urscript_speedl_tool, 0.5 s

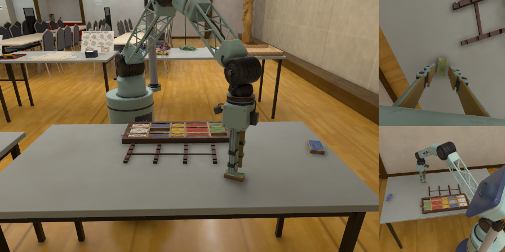R 163 527 840, 0 100 0, 44 0 90, 46. Base. Camera 585, 0 41 91, 100 0 0

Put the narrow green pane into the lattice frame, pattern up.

speedl(in_tool([0.000, 0.001, 0.033, -0.01, 0.00, -0.02]), a=5)
rq_move(188)
set_base([0.000, 0.000, 0.000])
